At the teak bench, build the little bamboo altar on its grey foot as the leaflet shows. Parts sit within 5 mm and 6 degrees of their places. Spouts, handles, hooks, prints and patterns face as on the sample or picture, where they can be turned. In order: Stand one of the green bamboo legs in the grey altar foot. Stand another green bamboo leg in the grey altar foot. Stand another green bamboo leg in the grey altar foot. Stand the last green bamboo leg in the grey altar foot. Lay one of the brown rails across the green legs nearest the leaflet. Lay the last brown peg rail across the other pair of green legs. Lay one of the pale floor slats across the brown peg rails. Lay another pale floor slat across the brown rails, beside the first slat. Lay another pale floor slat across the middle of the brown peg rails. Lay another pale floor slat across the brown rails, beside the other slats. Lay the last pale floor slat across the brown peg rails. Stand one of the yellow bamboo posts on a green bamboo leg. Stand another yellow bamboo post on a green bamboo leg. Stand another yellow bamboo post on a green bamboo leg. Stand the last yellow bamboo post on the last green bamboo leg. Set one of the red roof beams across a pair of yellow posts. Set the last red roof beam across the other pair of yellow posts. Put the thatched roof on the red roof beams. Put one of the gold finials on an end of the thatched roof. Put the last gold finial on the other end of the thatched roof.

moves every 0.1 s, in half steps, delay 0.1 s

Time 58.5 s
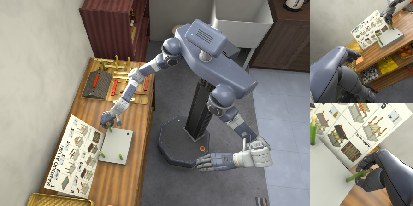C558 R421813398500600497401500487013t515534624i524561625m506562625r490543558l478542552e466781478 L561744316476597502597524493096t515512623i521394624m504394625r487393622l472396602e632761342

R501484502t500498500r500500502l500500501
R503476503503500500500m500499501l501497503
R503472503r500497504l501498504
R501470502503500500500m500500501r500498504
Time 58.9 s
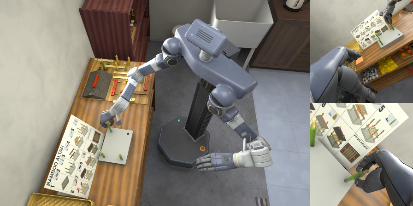C558 R421809398500600498401500487015t514532624i524562625m506563625r490543559l478540554e464779477 L561744316476597502597524493096t515512623i521394624m504394625r487393622l472396602e632761343

R501474502t501505500i499497501m500495500r500498506l501500505
R501482502
R500490503i500496500m500494500
Rt500505500i500494500m500495500
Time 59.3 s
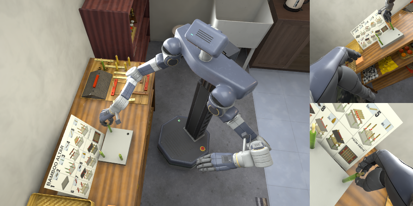C558 R421804398500600500401500487008t515536624i524560626m506558625r490540566l479539559e463777476 L561744316476597502597524493096t515512623i521394624m504394625r487393622l472396602e632761343

R500500503t500504500i500494500m500495500
R500502503501500502500t500504500i500494500m500494500
R501504504t500505500i500495500
Rt500504499i499497499m500499499r500500499l500500499
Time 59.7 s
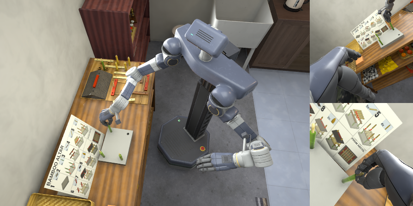C558 R421804398499600500401499487000t515539625i524554626m506552626r490540566l479539560e463777476 L561744316476597502597524493096t515512623i521394624m504394625r487393622l472396602e632761343

R500502503t500505498i499497498m500499498r500500497l500500497
R500502503t500506498i499497498m500497498
R501502502t501506498i499495499m500496499r500500497
R501504502r500500497l500500498
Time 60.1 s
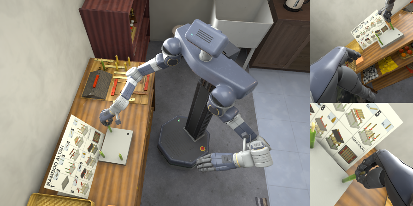C558 R421805398499600500401499487000t515543624i524552625m506550624r490540563l479539557e463777476 L561744316476597502597524493096t515512623i521394624m504394625r487393622l472396602e632761343

R501508502l501500498
R501514504r500501498l501501498
R501522504t500504499r500501498l500501498
R501528504
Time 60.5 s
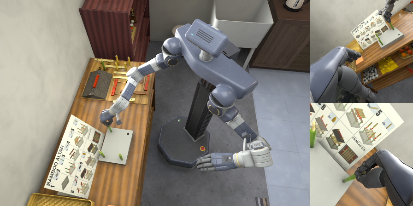C558 R421806398499600500401499487000t516543624i523550626m506548624r490540561l479540555e463777476 L562744316476597502597524493096t515512623i521394624m504394625r487393622l472396602e632761343

R501532504r500501499
R501532504
R503526503
R503520503e501502504
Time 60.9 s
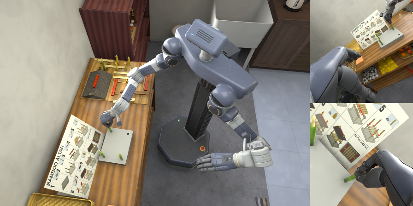C558 R421811398499600500401499487000t516543624i523549625m506548624r490541559l478540554e465779477 L562744316476597502597524493096t515512623i521394624m504394625r487393622l472396602e632761342

R504520505
hold
hold
R504508505
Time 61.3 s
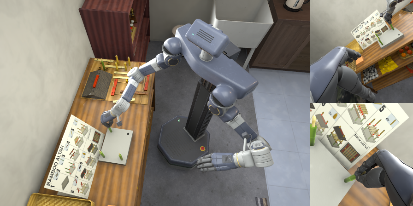C558 R421811398498600499401498487000t516543624i523549625m506547624r490541559l478540554e465779477 L562744316476597502597524493096t515512623i521394624m504394625r487393622l472396602e632761342

R507496505502500496500
R505486503
R503476503
R503458503
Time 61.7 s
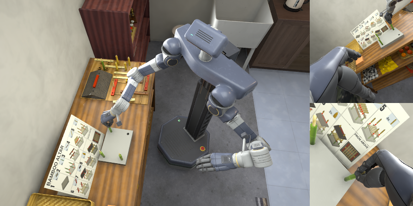C558 R422810398500600500401500487000t516544624i523550626m506549624r490541559l478540554e464779477 L561744316476597502597524493096t515512623i521394624m504394625r487393622l472396602e632761342

R504442505
R501424513t499499500i500502500m500503500r500500501l501500501e476466497
R493412525t499491501i501508501m500510501r500498503l501499504e473460505
R485416550t499486501i500512500m500514501r500497504l500499503e479468524
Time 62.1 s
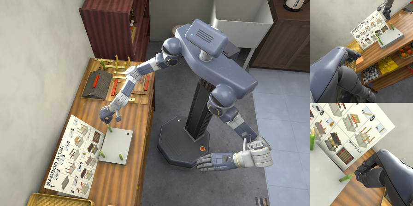C558 R422796400499600500401499487000t516543624i524552626m506550624r490541560l479540554e461774476 L562744316476597502597524493096t515512623i521394624m504394625r487393622l472396602e632761342

R482432577t499486501i501511500m500513501r500498504l500500503e490482546
R478450596t500492500i500508499r500500502l500500502e499494562
R476464603r500501502e507500571
R475476605e514504573
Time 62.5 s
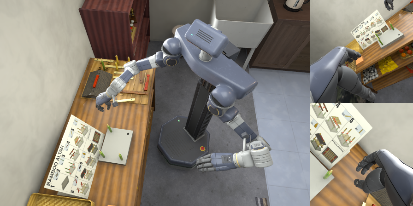C558 R418782417500600500401500487019t515529625i524564626m506564626r490539564l479540558e459770485 L561744316476597502597524493096t515512623i521394624m504394625r487393622l472396602e632761342

R473482606l500500501
R473490606r500501501
R473494606l500499501
R474498607e537510566
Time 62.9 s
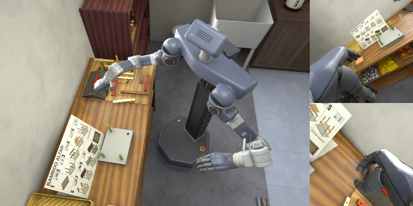C558 R413779439500600500401500487020t515529625i524565625m506565626r490540565l479540559e464772501 L561744316476597502597524493096t515512623i521394624m504394625r487393622l472396602e632761342

R474500607e540508564
R474504607e542510554
R474506607e542512548
R474508607e541510544
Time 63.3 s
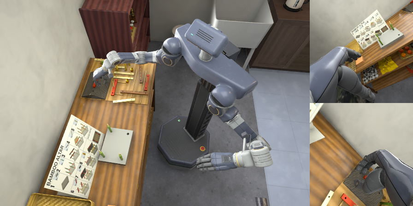C558 R408779463500600500401500487021t515529625i524565625m506565626r490540566l478539560e473774514 L561744316476597502597524493096t515512623i521394624m504394625r487393622l472396602e632761342

R475510605e539508538
R475512605e536506532
R475514605e534502529
R476516606e529500527
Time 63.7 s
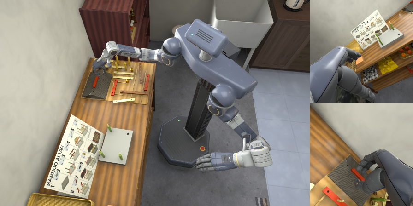C558 R403782486500600500401500487021t515529625i524565625m506565626r490540566l478539560e482776522 L561744316476597502597524493096t515512623i521394624m504394625r487393622l472396602e632761342

R476516606e524498524
R475518605e520496520
R475520605e516492518
R475522605e512490516
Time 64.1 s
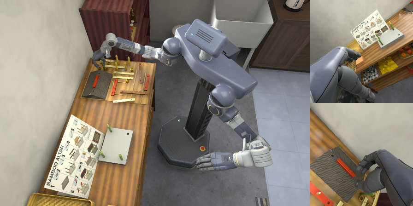C558 R398786509500600500401500487021t515529625i524565625m506565626r490540566l478539560e488776527 L561744316476597502597524493096t515512623i521394624m504394625r487393622l472396602e632761342

R476524603e505486514
R476528600e501484513
R477532598
R480534584
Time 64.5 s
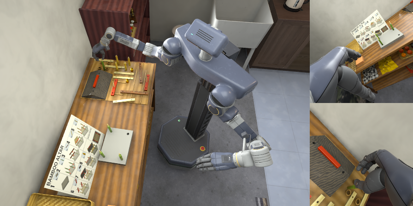C558 R393792532500600500401500487021t515529625i524565625m506565626r490540566l478539560e489772530 L561744316476597502597524493096t515512623i521394624m504394625r487393622l472396602e632761342

R486532563
R493524535
R499514514
R503506503
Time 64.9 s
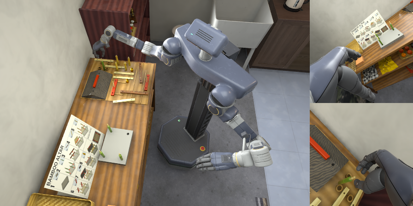C558 R391798543500600500401500487021t515529625i524565625m506565626r490540566l478539560e487770531 L561744317476597502597524493096t515512623i521394624m504394625r487393622l472396602e632761342

hold
hold
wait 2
R503500500
R504500499
